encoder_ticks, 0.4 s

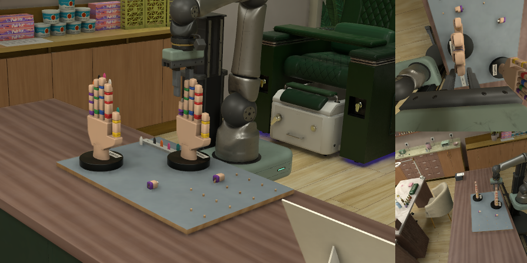R joints 98 -9 19 109 4 80 -73, 127 -332 220, 2 0 -100, -13 -99 0, 27. Torso joints 319. Base. Camera 1435 -1541 670, -68 66 -30, 69 72 3
3166,1944,2269,3286,2093,2954,1223,27,319,0,0,2048

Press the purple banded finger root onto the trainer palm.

3164,1947,2274,3286,2085,2954,1232,0,319,0,0,2048
